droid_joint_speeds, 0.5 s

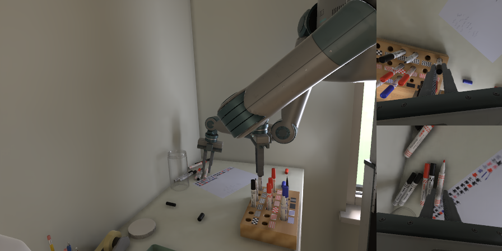R joints 10 2 24 89 2 -88 71, 539 -414 37, 20 -2 -98, -97 9 -20, 20. L joints 54 -6 -106 99 53 -87 113, 307 -161 130, 0 0 -100, 2 -100 0, 16. Torso joints 920. Base. Camera 476 742 530, 12 -97 -21, -99 -11 -8

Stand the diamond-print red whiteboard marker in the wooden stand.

[0.01, 0.00, 0.00, -0.09, 0.00, 0.10, -0.01, 0.84, 0.00, 0.00, 0.00, 0.00, 0.00, 0.00, 0.00, 0.92, 0.000, 0.000, 0.000, 0.000]
